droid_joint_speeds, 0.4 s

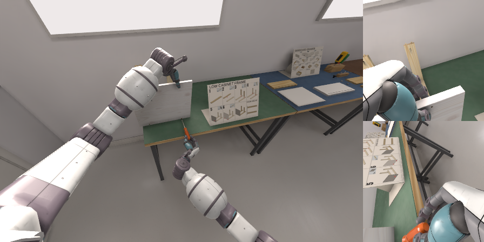R joints 19 13 -46 93 128 63 16, 665 -24 810, 95 29 -4, 23 -81 -54, 13, tips 25 39 153, 34 76 155, 8 68 153. L joints 65 21 -41 88 28 -82 62, 861 52 1107, 11 -33 -94, -95 -30 -1, 12, tips 22 -46 151, 33 -78 154, 10 -78 154. Torso joints 554. Base. Head 2 46. Camera 128 3 1535, 70 3 -72, 4 -100 0

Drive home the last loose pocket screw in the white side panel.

[0.00, 0.00, 0.00, 0.00, 0.00, 0.00, 0.00, 0.86, -0.004, -0.017, 0.001, -0.001, 0.014, 0.001, 0.000, 0.013, 0.001, 0.00, 0.00, 0.00, 0.00, 0.00, 0.00, 0.00, 1.00, 0.000, 0.000, 0.000, 0.000, 0.000, 0.000, 0.000, 0.000, 0.000, 0.000, 0.000, 0.000, 0.000, 0.00, 0.00]
